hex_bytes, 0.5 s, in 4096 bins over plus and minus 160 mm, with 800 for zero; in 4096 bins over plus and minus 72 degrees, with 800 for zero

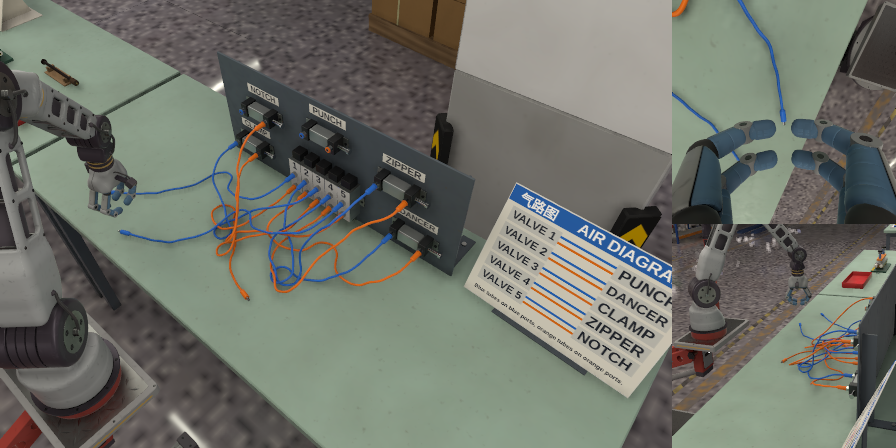R -586 964 940, -8 100 3, -40 0 -92, 14, tips 18 -15 130, 18 15 131, -18 15 130, -18 -15 131. Base. Camera 1089, -2 74 67, 100 2 0

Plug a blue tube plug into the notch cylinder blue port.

7C180A81E8008037EDE3A800800800800800800800800800800800800800800800
